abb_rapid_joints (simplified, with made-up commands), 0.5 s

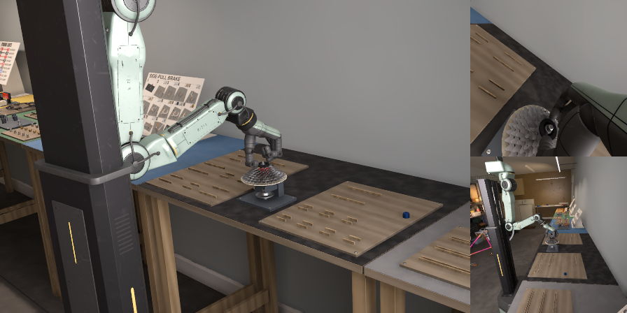R joints 17 -13 127 5 -77 -7, 462 -79 113, 0 0 -100, 99 -16 0, 20, tips 22 29 129, 23 84 130, 8 53 89, -13 49 80. Torso joints 791. Base. Camera -893 -1220 691, 70 65 -29, 66 -75 -8
MoveAbsJ [16.9,-13.4,126.7,4.7,-76.8,-7.3], v10, fine, tool0;
g_MoveTo 20.3;
Set_thumb [22.3,29.0,128.9];
Set_index [22.9,84.0,130.4];
Set_middle [8.3,52.8,89.0];
Set_ring [-13.3,48.6,79.6];
Set_torso [791.1];
Set_base [0.0,0.0,0.0];

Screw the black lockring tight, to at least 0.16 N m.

MoveAbsJ [28.2,-6.1,120.0,29.6,-90.9,-48.6], v200, fine, tool0;
g_MoveTo 20.8;
Set_thumb [22.2,29.1,128.2];
Set_index [22.9,84.3,130.4];
Set_middle [8.3,52.9,88.7];
Set_ring [-13.2,48.4,79.3];
